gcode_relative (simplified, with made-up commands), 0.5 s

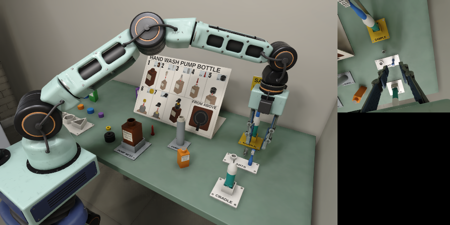R 434 -500 119, 0 0 -100, 1 -100 0, 38. Base. Camera -203 -555 563, 73 46 -51, 54 -84 0

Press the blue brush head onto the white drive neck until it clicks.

G91 G1 X0.3 Y1.5 Z-51.7 A0.0 B0.0 C0.0 S25.7
